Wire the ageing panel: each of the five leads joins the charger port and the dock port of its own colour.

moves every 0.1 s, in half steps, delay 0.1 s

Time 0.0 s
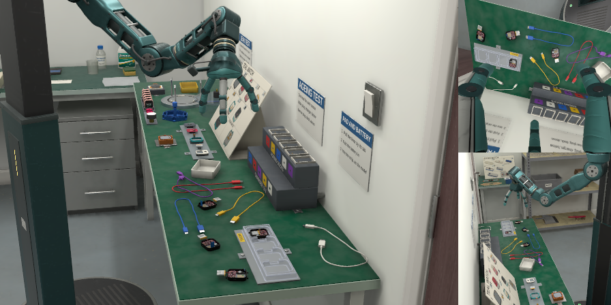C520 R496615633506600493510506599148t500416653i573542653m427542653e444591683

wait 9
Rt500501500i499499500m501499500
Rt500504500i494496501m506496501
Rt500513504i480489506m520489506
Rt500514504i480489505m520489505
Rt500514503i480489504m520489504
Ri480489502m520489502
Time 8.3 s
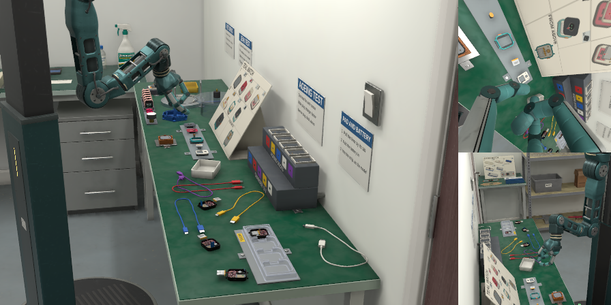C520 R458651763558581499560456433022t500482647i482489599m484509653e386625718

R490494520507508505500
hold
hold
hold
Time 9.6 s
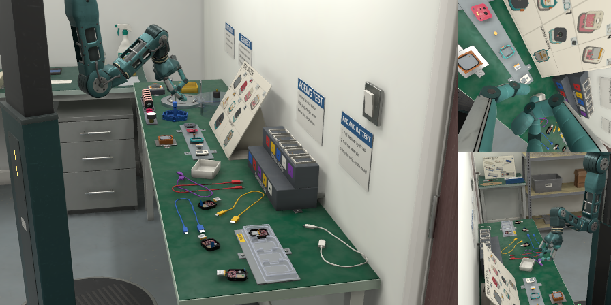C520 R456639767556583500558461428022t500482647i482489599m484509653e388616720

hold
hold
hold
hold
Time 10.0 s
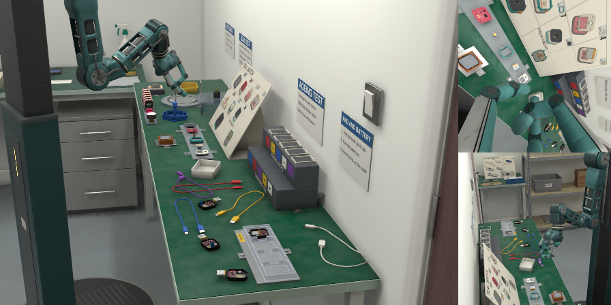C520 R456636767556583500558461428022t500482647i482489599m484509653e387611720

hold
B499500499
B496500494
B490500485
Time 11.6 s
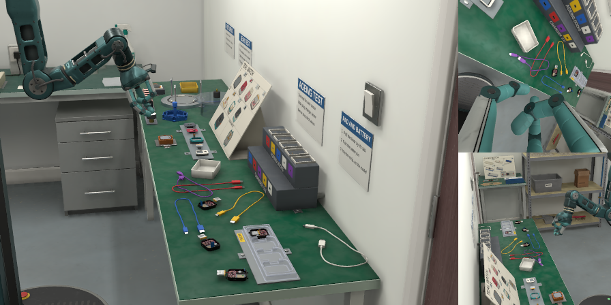C520 R433636701549583474517461409022t500482647i482489599m484509653e352611693

B447504419
B447504419
B449504422
B451504425
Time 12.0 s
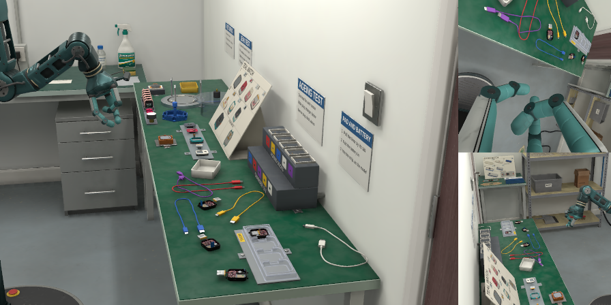C520 R409636674541583463494461408022t500482647i482489599m484509653e329611687

B454504429
B456503434
R503500503 B460503441
B465503447
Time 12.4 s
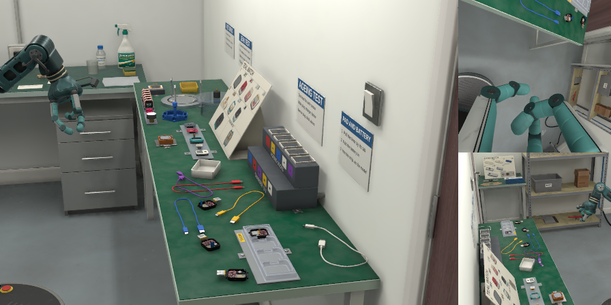C520 R384636656532583455475461411022t500482647i482489599m484509653e308611686

B469502454
B474502463
B479502470
B485501477
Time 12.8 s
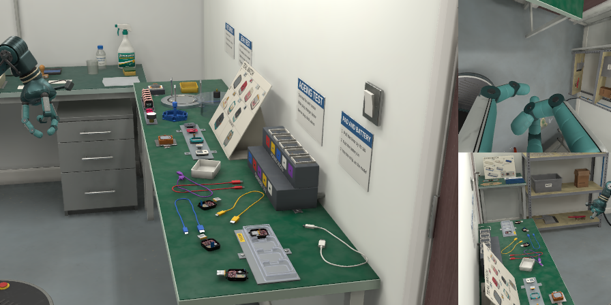C520 R366635648526583451463461416022t500482647i482489599m484509653e293611688

R504502500 B491501486
R504502502
R504502500500500500500 B503501497
B509501498
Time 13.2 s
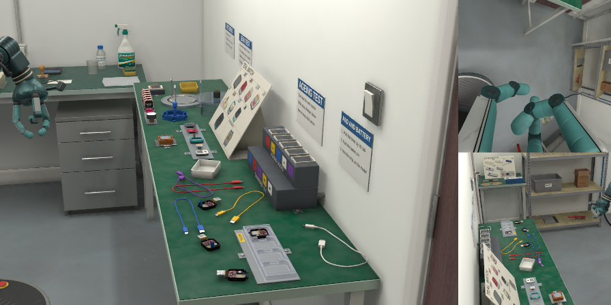C520 R361635648525583450460461417022t500482647i482489599m484509653e289611689

B516501496
B523501495
B529501494
B534500493
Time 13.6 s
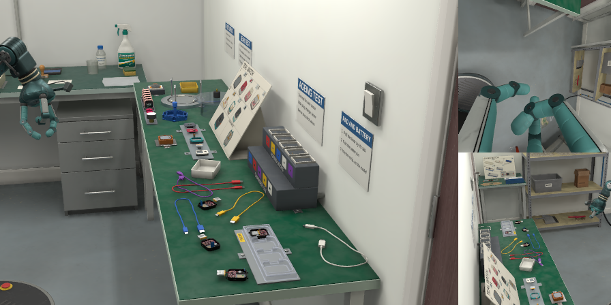C520 R369635645525583450461461416022t500482647i482489599m484509653e294611686

B540500492
B545500493
B551500494
B555499494
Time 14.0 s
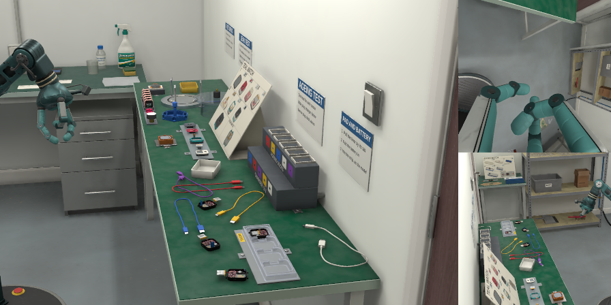C520 R384636636525583450461461417022t500482647i482489599m484509653e309611678

B560499494
B563499496
B566499497
B569499497
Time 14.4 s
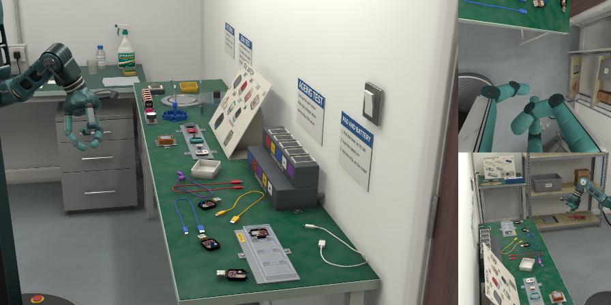C520 R407636622525583450461461417022t500482647i482489599m484509653e331611666

B571499498
B572499499
B573499500
B573499500
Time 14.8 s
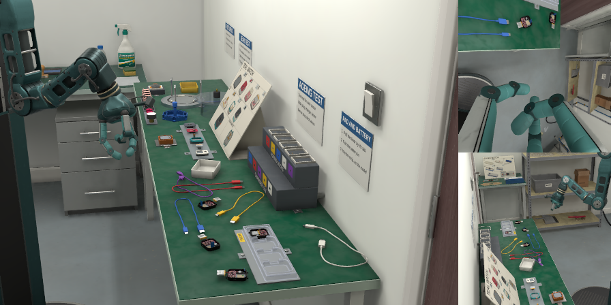C520 R434636606524583450460461417022t500482647i482489599m484509653e358611650

B574499501
B572499502
B571499502
B570499502
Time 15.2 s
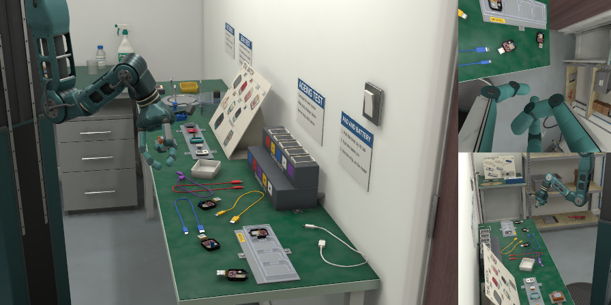C520 R461636590524583450460461417022t500482647i482489599m484509653e385611635

B566499503
B563500503
B559500503
B556500501
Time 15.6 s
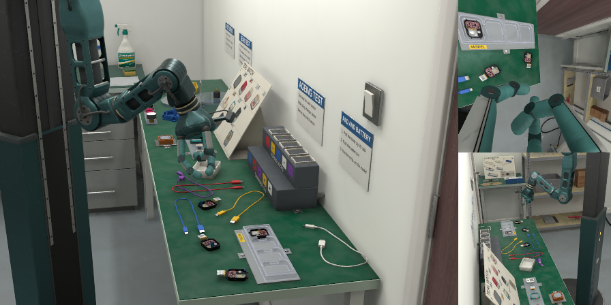C520 R486636577524583450461461417022t500482647i482489599m484509653e410611620

B551500500
B546500500
B541500500
B535500501
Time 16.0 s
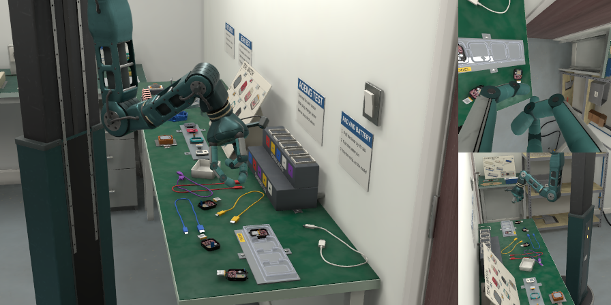C520 R505636566524583450461461417022t500482647i482489599m484509653e430611609

B529500501
B523500500
B516500500
B510500500
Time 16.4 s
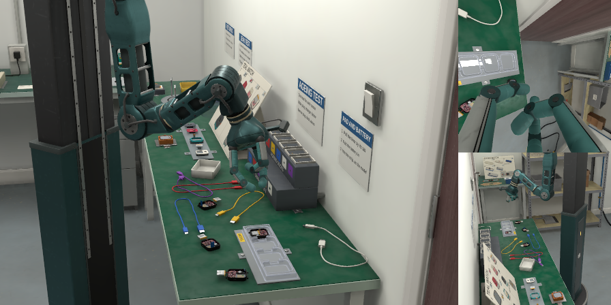C520 R516636560524583450461461417022t500482647i482489599m484509653e442611603

hold
hold
hold
E507500
